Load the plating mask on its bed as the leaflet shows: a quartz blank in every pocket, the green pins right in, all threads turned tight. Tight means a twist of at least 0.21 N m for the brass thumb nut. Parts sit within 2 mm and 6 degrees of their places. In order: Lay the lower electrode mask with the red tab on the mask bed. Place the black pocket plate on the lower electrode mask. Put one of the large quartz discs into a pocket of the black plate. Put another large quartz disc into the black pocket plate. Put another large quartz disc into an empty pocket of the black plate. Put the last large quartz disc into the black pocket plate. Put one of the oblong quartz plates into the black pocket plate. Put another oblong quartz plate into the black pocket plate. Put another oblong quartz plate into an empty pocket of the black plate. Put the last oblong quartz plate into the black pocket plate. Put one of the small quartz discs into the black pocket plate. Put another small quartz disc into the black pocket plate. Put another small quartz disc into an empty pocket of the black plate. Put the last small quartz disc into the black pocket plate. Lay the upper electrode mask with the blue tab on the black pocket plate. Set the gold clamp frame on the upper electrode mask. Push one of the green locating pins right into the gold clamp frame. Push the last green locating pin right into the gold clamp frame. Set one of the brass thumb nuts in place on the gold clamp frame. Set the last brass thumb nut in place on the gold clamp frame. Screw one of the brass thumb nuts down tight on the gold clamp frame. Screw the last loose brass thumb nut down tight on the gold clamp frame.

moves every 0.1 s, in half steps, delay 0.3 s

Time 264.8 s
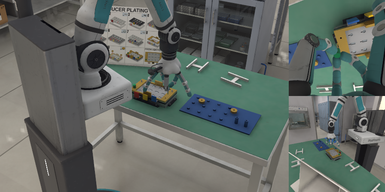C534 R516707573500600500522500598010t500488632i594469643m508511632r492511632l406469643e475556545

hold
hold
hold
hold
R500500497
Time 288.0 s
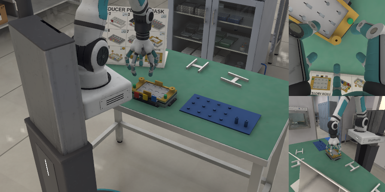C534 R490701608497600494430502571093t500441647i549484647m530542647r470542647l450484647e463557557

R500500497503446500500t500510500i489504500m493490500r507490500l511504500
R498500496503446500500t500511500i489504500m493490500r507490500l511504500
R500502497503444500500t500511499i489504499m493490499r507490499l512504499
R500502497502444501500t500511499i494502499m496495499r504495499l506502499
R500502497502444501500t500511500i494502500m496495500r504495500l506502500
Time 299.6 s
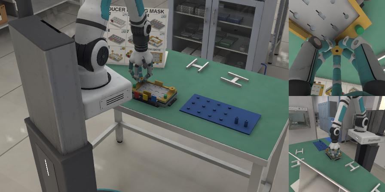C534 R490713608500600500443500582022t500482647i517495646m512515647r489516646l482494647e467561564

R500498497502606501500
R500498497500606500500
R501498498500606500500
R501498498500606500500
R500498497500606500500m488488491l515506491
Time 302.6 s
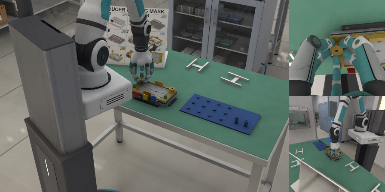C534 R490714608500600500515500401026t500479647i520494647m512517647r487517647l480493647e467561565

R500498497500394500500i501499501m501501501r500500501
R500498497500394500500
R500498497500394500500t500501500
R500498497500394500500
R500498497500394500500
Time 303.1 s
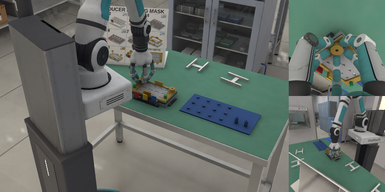C534 R490713608500600500591500459033t500475646i523493646m514519647r486519646l477493646e467561564

R501498498500396500500
R501498498500396500500
R500498497500394500500
R500498497500394500500
R498498499500394500500
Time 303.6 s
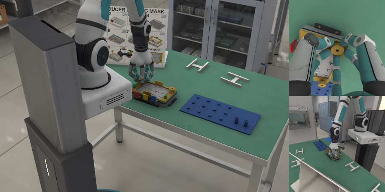C534 R490713608500600500584500554032t500476646i523492646m514520647r486519647l477493646e467561564

R498498499500394500500
R500498497500394500500
R500498497500394500500
R500498497500396500500
R500500497500396500500
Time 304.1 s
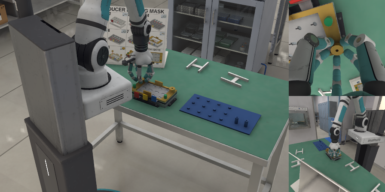C534 R490713608500600500499500600032t500476646i523492646m514520647r486519647l477493646e467561565

R500500497500394500500
R500498497501394498500
R500498497501394498500
R500498497500394500500
R500498497500394500500
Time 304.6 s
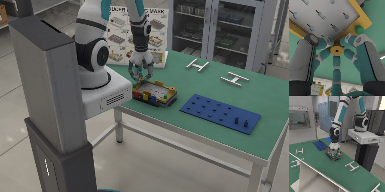C534 R490714608500600500416500554032t500476646i523492646m514520647r486519647l477493646e467561565

R500498497500394500500
R500498497500394500500
R500498497500396500500
R500498497500424500500
R500498497500464500500
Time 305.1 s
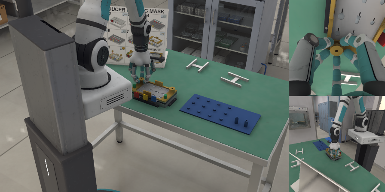C534 R490713608500600500409500458032t500476646i523492646m514520647r486519647l477493646e467561565

hold
hold
R498498499502504501500t500501500i498501500m499498500r502498500l501500500
R498498499502506501500t500504500i496502500m497496500r504496500l504501500
R500498497500506500500i495502500m497496500r504496500
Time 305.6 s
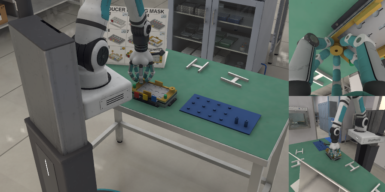C534 R490713608500600500437500422032t500476646i523492646m514520647r486519647l477493646e467561565

R500498497500512500500t500504501i495502500m497495500r504495500l504502500
R500498497500548500500t500499500i495501500m497495500r500499499l504502500
R500500497500586500500i500500499m499499499l505502500
R500500497500602500500t500505498i494503497m496496497r504493497l505501498
R501500498500604500500t500509497i489505494m493491494r508488494l511502494
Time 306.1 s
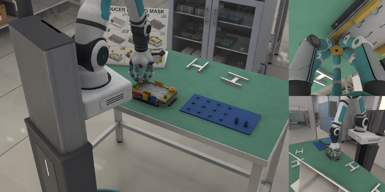C534 R490713608500600500429500429024t500480647i519493647m512516647r489517648l480494647e467561564

R500500497500606500500t500512495i483506491m489486491r511484491l516504491
R500498497500606500500r511485490l515504491
R500498497500606500500m489487491l515503491
R500498497500606500500i485507491
R500498497500606500500l515502492
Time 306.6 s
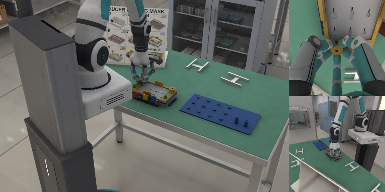C534 R490713608500600500402500518021t500481646i518493647m511514647r489515647l481495647e467561564

R501498496500606500500
R501498496500606500500
R501498496500606500500
R501498496502606501500
R501498496502606501500
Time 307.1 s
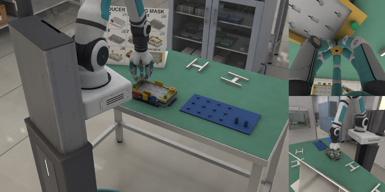C534 R490713608500600500462500592021t500482646i518493647m511514647r489515647l482496646e467561565

R501498496500606500500
R500498497499606502500
R500498497500606500500
R501498496500606500500i485508491m488488491r511485490l514502493
R501498496500604500500
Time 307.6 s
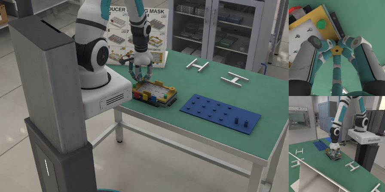C534 R490714608500600500557500582021t500482646i518493647m511514647r489515647l482496646e467561565

R501498496500606500500
R500498497500606500500
R500498497502606501500
R501496496502606501500
R500496497500606500500
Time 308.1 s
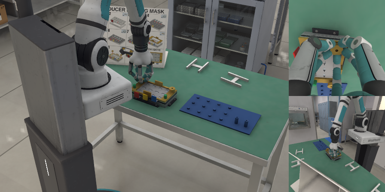C534 R490714608500600500600500497021t500481646i518493647m511514647r489515647l482495646e467561565

R498498496500606500500
R500498497500606500500
R500496497500606500500
R500496497500604500500
R500498497500604500500
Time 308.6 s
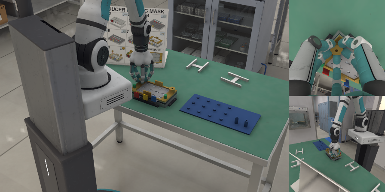C534 R490714608500600500551500414021t500481646i518493647m511514647r489515647l482495647e467561565

R500496497500578500500t500511494i485507491r512486490l513502493
R500496497500536500500
Rt500510495i487506493m490490493r511488492l511502495
Rt500508496i489505494m492492494r510490493l509501496
hold
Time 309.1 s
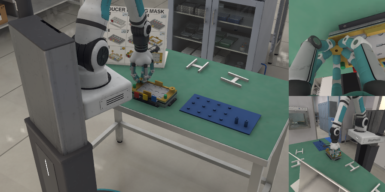C534 R490714608500600500470500405021t500481646i518493647m511514647r489515647l481495647e467561565

Rl509501496
hold
R500496497
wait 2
R500496497500498500500t500506497i492504496m494494496r507492495l506501497
R500496497500496500500t500502499i498501499m498498499r502498499l502500499
R500496497500496500500t500499500i501500500m500501500r500501500l499500500
R500496497503488500500
R500496497503452500500t500499500m501501500r500501500l499500500
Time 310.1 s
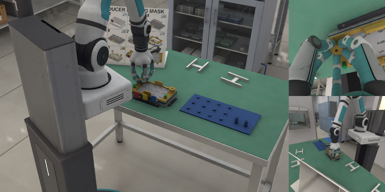C534 R490714608500600500470500405022t500481646i518493647m511514647r488515647l481495647e467561565

R500498497500414500500i501500499
R500498497498398499500t500497499i503499499m502502499r498502499l497499499
R500498497500394500500t500497499m502502499
R500498497500394500500r498502500l497499500
R500498497500394500500t500499500m502503500r499502500l499499500
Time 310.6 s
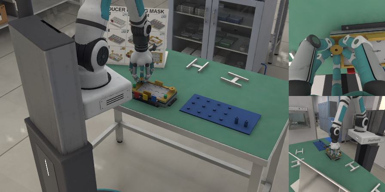C534 R490713608500600500515500401026t500478647i520493646m512517648r488517648l479494647e467561564

R498498499500394500500m501502500
R500498497500396500500
R500498497500396500500
R500498497502394501500
R500498497502394501500
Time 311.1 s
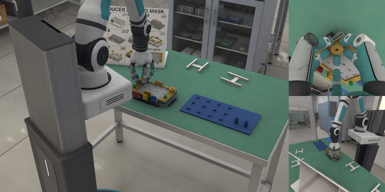C534 R490713608500600500591500459033t500475646i522492646m514519646r485519647l477493647e467561564

R500500497501394498500
R500500497501394498500
R500498497500394500500
R500498497500394500500
R500498497500394500500
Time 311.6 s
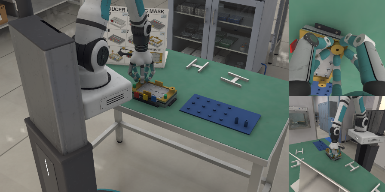C534 R490713608500600501584500555033t500475646i522492646m514520647r485520647l477493646e467561564

R500498497500394500500
R498498499501394498500
R498498499501394498500
R500498497500394500500
R501498498500394500500
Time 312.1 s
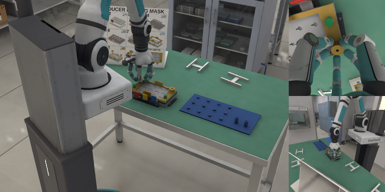C534 R490713608499600500499500600033t500475646i522492646m514520647r485520647l477493646e467561564

R500498497501396498500
R500498497501396498500
R500498497500394500500
R500498497500394500500
R500498497501394498500
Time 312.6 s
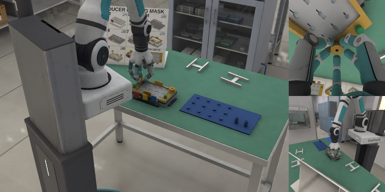C534 R490713608500600501416500554033t500475646i522492646m514520647r485520647l477493646e467561564

R500498497501394498500
R500498497500394500500
R500498497500394500500
R500498497501422498500
R500498497501466498500
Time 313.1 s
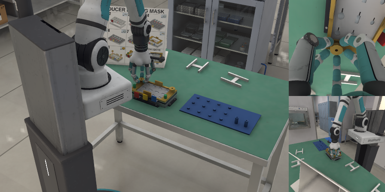C534 R490713608500600500409500457033t500475646i522492646m514520647r485520647l477493646e467561564

R500498497500492500500
hold
Rt500499500i501500500r501499499
R500498497500502500500t500503500i498502500m498497500r503496499l503501500
R500498497500504500500t500504500i496502500m497496500r503496500l505501500
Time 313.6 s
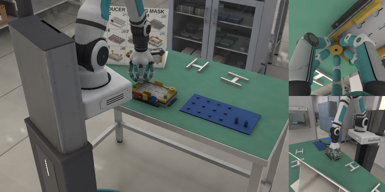C534 R490713608500600500438500422033t500475646i522492646m514520647r485520647l477493646e467561564

R498498499500506500500
R498500499500506500500t500504500i496501500m497496500r503496500l505501500
R500500497500530500500t500499500i496501500m497496500r503496500l500500499
R500498497500570500500t500501500i499500500m499498499r501498499l502501499
R500500497500596500500t500505498i494502497m495494496r504493496l508502496
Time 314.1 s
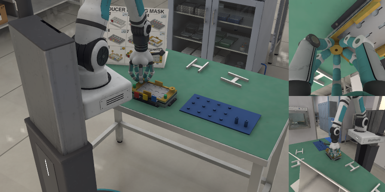C534 R490713608500600500435500424026t500478646i519494646m512517647r488516647l480494647e467561564

R501500498500604500500t500510495i489505493m492490492r507489492l514504493
R501498498500606500500t500511494i487506492m491488492r508486491l516504492
R500498497500606500500
R500498497500606500500l515503492
R501498496500606500500r506485491
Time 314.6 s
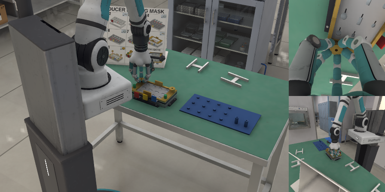C534 R490713608500600500401500488022t500480646i517494646m511514646r490516647l481495646e467561565

R501498496500606500500i488506493m491489492
R501498496500606500500
R501498496500606500500
R501498496500606500500
R501498496500606500500
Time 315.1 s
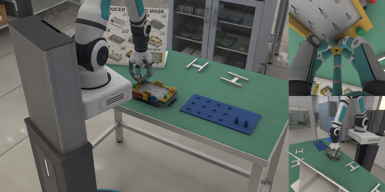C534 R490713608500600500436500577022t500480646i517494646m511515646r490516646l482495646e467561565

R501498496500606500500
R501498496500606500500i488506493r505484492l515502493
R501498496500606500500
R501498496500606500500
R499498494500606500500
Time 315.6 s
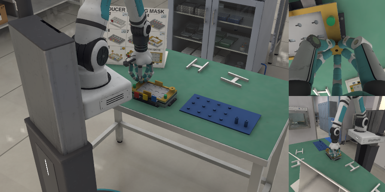C534 R490714608500600500530500595022t500480646i517494646m511515646r490516646l482495646e467561565

R499498494502606501500
R499498494502606501500
R499498494499606502500
R499498494499606502500m493488492l514504492
R498498496500606500500
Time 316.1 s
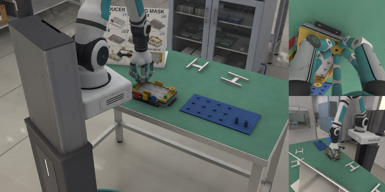C534 R490714608500600501597500526022t500480646i518494646m510515646r490515646l482494646e467561564

R498498496500606500500
R498498496500606500500
R498498496500606500500
R498498496500606500500
R498498496500606500500
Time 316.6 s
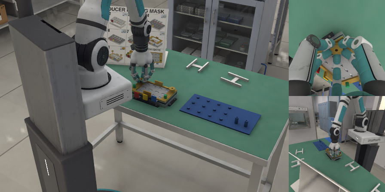C534 R490714608500600500574500433022t500480646i518494646m511515646r489515646l482494646e467561565

R500498497500606500500
R500498497500596500500
R500498497500556500500
R500498497501518498500m493489493r505485491l514505492
hold
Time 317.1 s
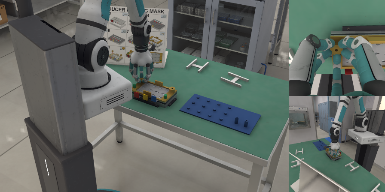C534 R490714608500600500484500401022t500480646i517494646m510514646r489515646l482494646e467561565

R500498497500500500500
hold
hold
R498498499500498500500t500507497i491504495m496492496r504489495l510503495
R500498497500496500500t500502499i497501499m499498499r501497499l503501499
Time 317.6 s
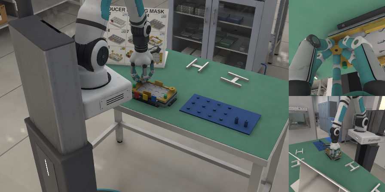C534 R490714608500600500468500405022t500480646i517494646m510514646r489515646l482494646e467561565

R500498497500494500500t500499500i501500500m500500499r499500500l499500500
R500498497500488500500m501500500
R500498497500452500500t500499500m501500500r500500499
R500498497500416500500i501500500m501500500r500501500l499500500
R498498499501398498500t500499499m501501499r499502499l499500499
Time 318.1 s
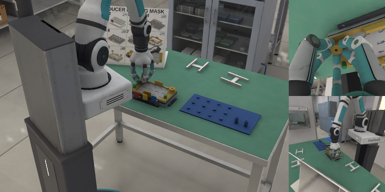C534 R490714608500600500472500404025t500478646i519494646m511516646r489516647l480493647e467561565

R498498499501396498500i501499499l499500499
R500498497500396500500t500500499
R500498497500394500500t500501500i500499499
R501498498500394500500
R500498497500396500500
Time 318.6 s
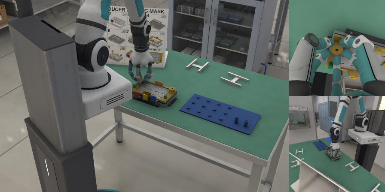C534 R490713608500600500551500414028t500477645i521494646m512517645r487517646l479493646e467561565

R500500497500396500500i499500500
R500498497500396500500t500499501i501500501m501501501r500501501l499500501
R500498497500394500500
R500498497500394500500l499500500
R500498497500396500500
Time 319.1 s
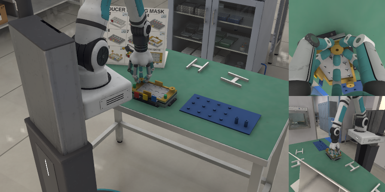C534 R490714608500600500600500496028t500478646i521493645m512518645r487517646l479493646e467561565

R500498497500396500500r499501500
R500498497500394500500m501501500
R500498497500394500500i501500500
R500498497500396500500t500499500
R500498497500396500500
